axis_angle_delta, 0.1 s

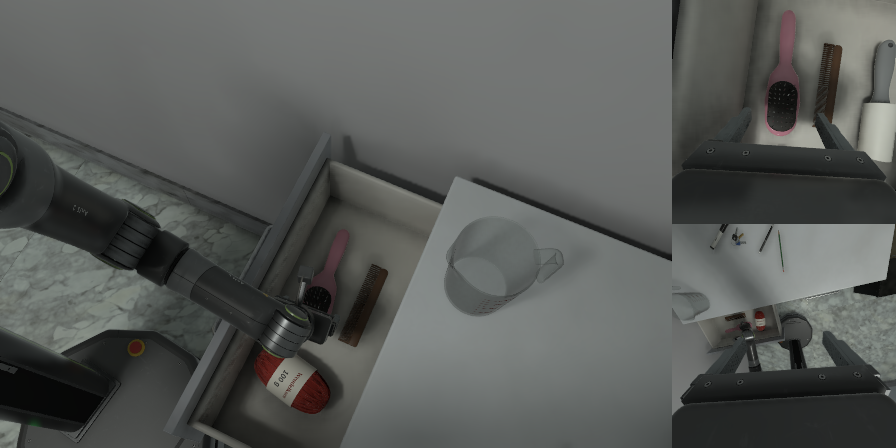R 597 88 766, 0 0 -100, 0 -100 0, 110. L 370 415 82, -8 41 -91, 98 19 0, 93. Camera 561 187 1219, -20 33 -92, 85 52 1

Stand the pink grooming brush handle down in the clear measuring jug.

right position: 0.0 0.0 0.0
left position: -0.2 0.3 -1.8
